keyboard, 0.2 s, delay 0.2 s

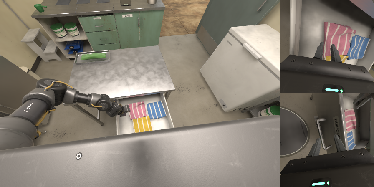R 70 753 13, -35 71 61, -12 -68 73, 44. L -105 768 278, 29 91 29, 93 -34 15, 24. Base. Head -7 60. Camera 1535, 0 87 50, 100 0 0

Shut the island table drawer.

L> a6 r20 s5 k1 j2 z5
